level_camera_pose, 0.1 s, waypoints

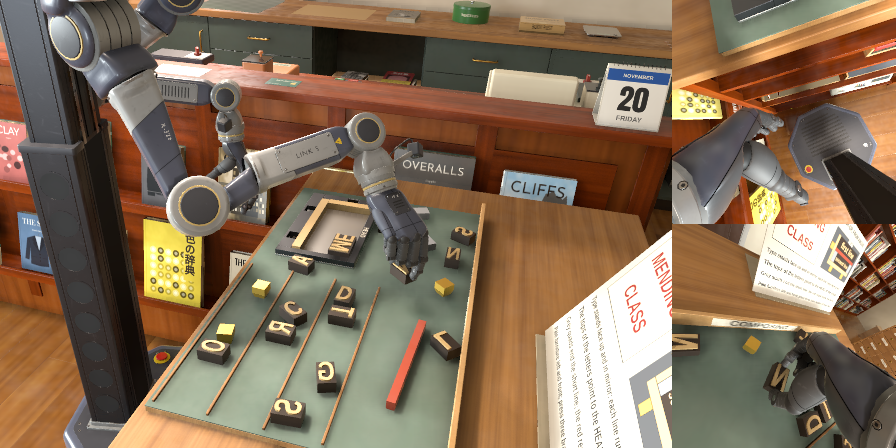R 136 578 841, 2 100 -3, 57 -4 -82, 23, tips 15 20 124, 15 72 126, 7 44 71, -10 40 64, -21 39 57. L -249 655 1224, -53 82 -19, -84 -54 2, 96, tips 15 12 123, 21 -106 124, 4 -106 125, -13 -107 122, -28 -104 102. Base. Camera 645, 1 51 86, 100 -3 0
R534644460502600497557496418023t500500500i500500500m500500500r500500500l500500500 L438664556447582481416446502096t500500500i500500500m500500500r500500500l500500500 B500500500

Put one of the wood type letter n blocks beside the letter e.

R520641487502600498586497449008t501512498i501487497m500500495r500500495l501501497 L438664556447583482416447502096 B501500500
